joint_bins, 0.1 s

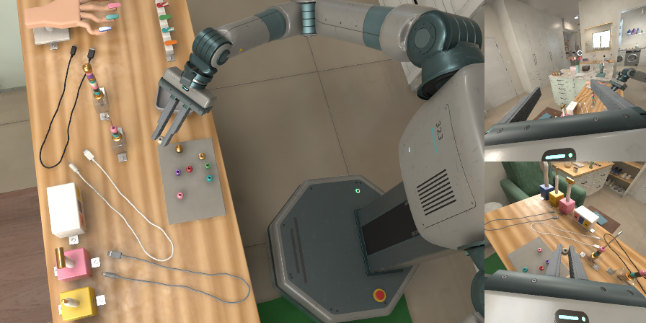R joints 22 42 -20 113 -119 67 -13, 640 -228 963, 52 53 -67, 71 -70 0, 17. L joints 29 51 -1 115 -80 52 -24, 633 273 1283, 60 -80 -7, -80 -60 0, 128. Torso joints 794. Base. Camera 602 218 2115, -12 -30 -95, -99 13 9

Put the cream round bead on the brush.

136 127 128 129 122 136 141 0 128 128 128 128 128 128 128 255 128 128 128 128
